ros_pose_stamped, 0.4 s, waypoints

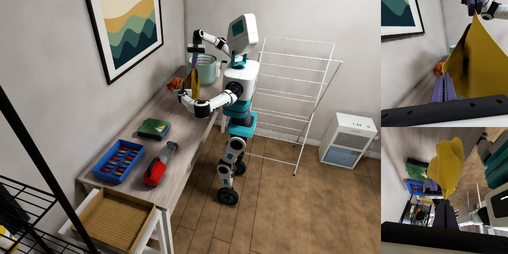R 385 36 423, -12 73 -67, -99 -16 0, 2. L 458 93 270, 39 -89 -22, -91 -40 -1, 2. Base. Camera -154 1512 1111, 28 -73 -62, -93 -36 0
right_pose: {position: {x: 0.3854, y: 0.0358, z: 0.4232}, orientation: {x: -0.697, y: 0.591, z: 0.310, w: 0.262}}
right_gripper: {position: 0.0020}
left_pose: {position: {x: 0.4577, y: 0.0927, z: 0.2697}, orientation: {x: 0.654, y: -0.429, z: 0.523, w: 0.338}}
left_gripper: {position: 0.0021}
base: {forward: 0.0000, left: 0.0000, turn_left: 0.000}

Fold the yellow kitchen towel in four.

right_pose: {position: {x: 0.3855, y: 0.0360, z: 0.4230}, orientation: {x: -0.700, y: 0.589, z: 0.309, w: 0.260}}
right_gripper: {position: 0.0042}
left_pose: {position: {x: 0.4928, y: 0.0847, z: 0.2597}, orientation: {x: 0.661, y: -0.486, z: 0.463, w: 0.336}}
left_gripper: {position: 0.0004}
base: {forward: 0.0001, left: -0.0001, turn_left: 0.000}
